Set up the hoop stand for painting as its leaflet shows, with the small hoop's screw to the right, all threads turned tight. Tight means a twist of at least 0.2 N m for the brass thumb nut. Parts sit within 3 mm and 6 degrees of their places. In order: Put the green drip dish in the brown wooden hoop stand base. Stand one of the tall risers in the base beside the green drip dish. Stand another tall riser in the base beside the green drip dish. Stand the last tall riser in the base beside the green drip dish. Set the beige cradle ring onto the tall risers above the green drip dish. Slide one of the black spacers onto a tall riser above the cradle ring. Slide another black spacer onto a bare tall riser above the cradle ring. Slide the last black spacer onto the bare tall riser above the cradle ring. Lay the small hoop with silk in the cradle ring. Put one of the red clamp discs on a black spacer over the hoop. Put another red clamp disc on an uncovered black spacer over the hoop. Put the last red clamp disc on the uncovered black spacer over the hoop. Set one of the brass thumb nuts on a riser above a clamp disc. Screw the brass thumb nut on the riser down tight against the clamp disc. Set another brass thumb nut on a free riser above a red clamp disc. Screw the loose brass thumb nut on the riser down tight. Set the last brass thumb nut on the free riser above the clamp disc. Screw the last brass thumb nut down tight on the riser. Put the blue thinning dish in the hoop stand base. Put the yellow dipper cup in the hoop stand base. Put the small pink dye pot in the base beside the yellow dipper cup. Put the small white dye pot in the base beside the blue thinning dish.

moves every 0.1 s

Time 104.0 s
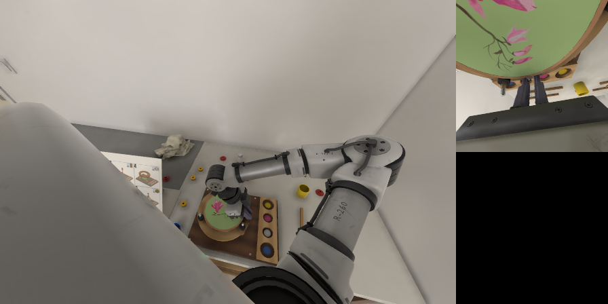C543 R520649314549587490520500598013e573561304

hold
hold
hold
hold
R500490500500499500514e499490497
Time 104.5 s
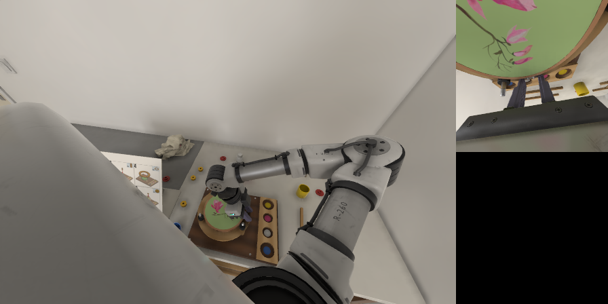C543 R520649314549587490520500598026e573561304

R499481501500497500500
R492474508501493502500
R483474517501488504500
R471480529500483506500
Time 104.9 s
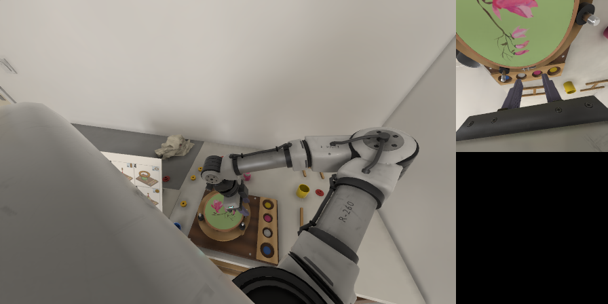C543 R516640317547588495511500599040e572556303

R462489538500480506500e481499519
R457497542500479507500e475506524
R456502543499479507500e475509524
R456505542498479507500e475514524
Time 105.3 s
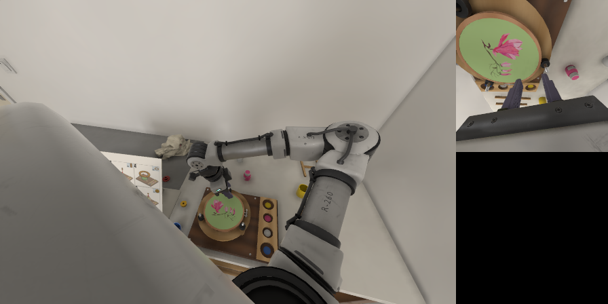C543 R498638335537593507479501598040e563557311

R455507542499479507500e474516523
R455508540498479507500e474516521
R454509539498479507500e472516520
R453508537497478507500e471516519
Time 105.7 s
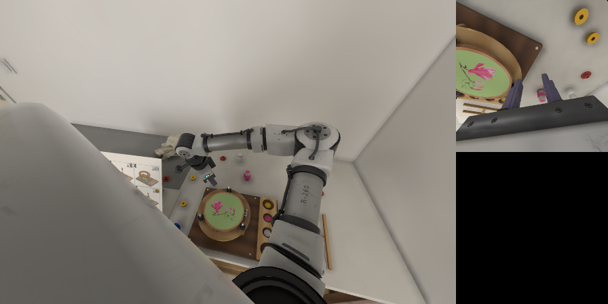C543 R479641351525596513451501587040e552564320

R451508535497478506500e470516518
R448508531496479506500e465518518
R447508528496479506500e464516516
R445508523496479506500e460517515
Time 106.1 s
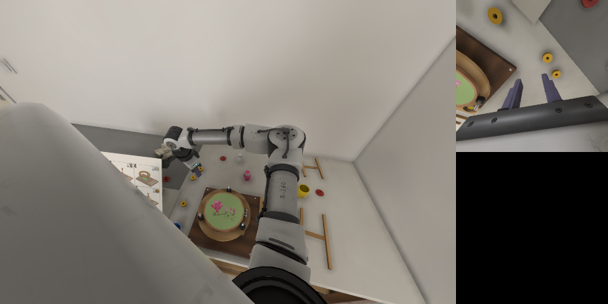C543 R458644363513598513428501569040e538570327

R444508519495479505500e457515513
R441508514495478505500e455516511
R441508510494478504500e453516508
R441510507494479504500e449517506
